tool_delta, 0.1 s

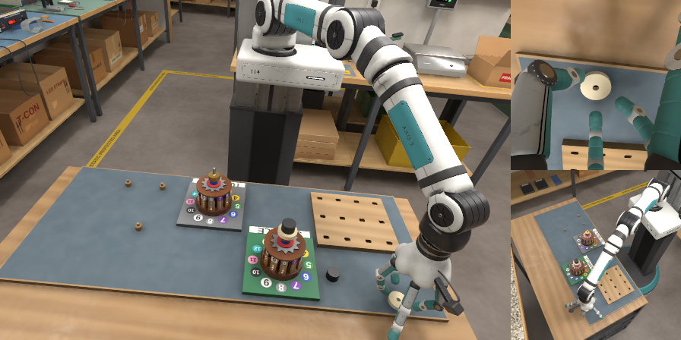R 370 595 378, 0 100 0, -64 0 77, 51, tips 0 -33 147, 113 -37 129, 20 27 146, -20 27 146, -112 -37 129. Base. Camera 639, 5 60 80, 100 -8 0

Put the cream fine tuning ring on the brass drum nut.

R500500504500500500499t500500500i500500500m500500500r500500500l500501501 B500500500
